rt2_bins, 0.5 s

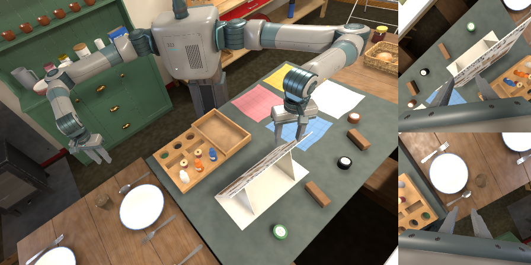R 604 -345 218, 1 0 -100, 19 -98 0, 41. L 502 457 313, 0 -1 -100, 30 -95 1, 64. Base. Camera 1026 367 985, -60 -28 -75, -21 96 -19

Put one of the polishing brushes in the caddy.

0 128 128 128 128 128 128 174 159 200 103 129 128 173 128 128 128 128
